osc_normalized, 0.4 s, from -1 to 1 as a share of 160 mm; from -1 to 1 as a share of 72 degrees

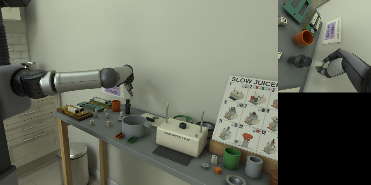R 600 -361 970, 22 -31 -93, 78 62 -2, 5, tips 13 26 104, 13 52 105, 6 36 54, -8 34 49. Base. Camera -530 -792 1331, 91 30 -28, 32 -95 2

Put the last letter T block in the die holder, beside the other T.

[-0.247, 0.602, 0.079, -0.029, 0.019, 0.427, 1.00, 0.000, 0.000, 0.000, 0.000, 0.000, 0.000, 0.000, 0.003, -0.009, 0.000, 0.003, -0.009, 0.000, 0.000, 0.000]
